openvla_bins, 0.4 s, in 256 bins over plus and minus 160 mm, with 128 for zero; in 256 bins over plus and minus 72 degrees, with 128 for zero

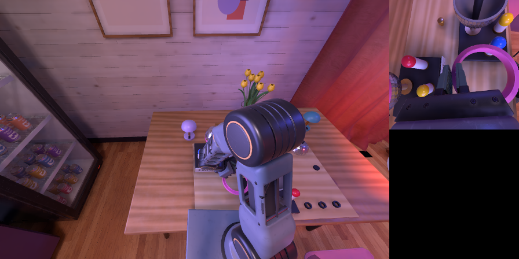R 181 183 677, 69 36 62, 22 71 -66, 11. Base. Camera 776, 0 -68 -73

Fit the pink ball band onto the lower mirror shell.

177 80 76 128 128 128 0 128 128 128
